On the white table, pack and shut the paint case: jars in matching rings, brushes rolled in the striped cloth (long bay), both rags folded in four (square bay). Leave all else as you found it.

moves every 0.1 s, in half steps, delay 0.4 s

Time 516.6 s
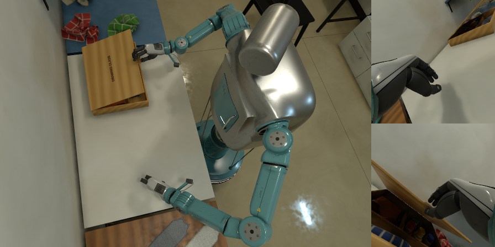C567 R475775443425563480439422484016t515531625i521562625m504562625e585751495 L498796301475593528588534467016t515469624i521438625m504438625e585722252

R506528500499500504500e489494511
R504512501e493496506
R502502501t500501500e499498502
Re502500501
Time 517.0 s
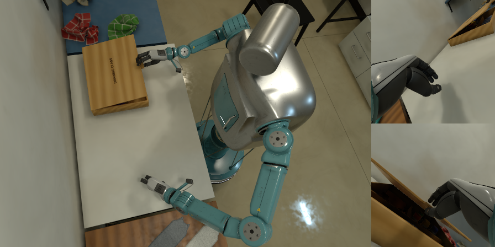C567 R478787444423561480441421485015t515532624i521562625m504562625e590756489 L498796301475593528588534467016t515469624i521438625m504438625e585722252

hold
hold
R500500500t500501499
R502504501
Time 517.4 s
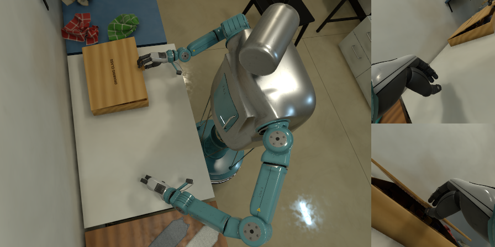C567 R478789444422560480442420486016t515531624i521562625m504562625e589756490 L498796301475593528588534467016t515469624i521438625m504438625e585722252

R502508501
R502510501
R501510503
R502510501
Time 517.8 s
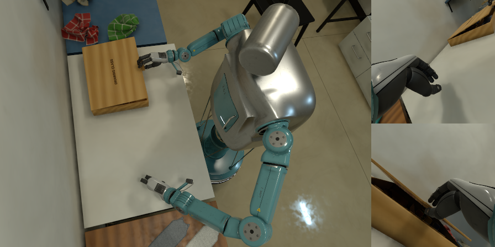C567 R479790444422560480442420486016t515531624i521562625m504562625e589756490 L498796301475593528588534467016t515469624i521438625m504438625e585722252

R502510501
R502508501t501502500
R500510500
R500510500
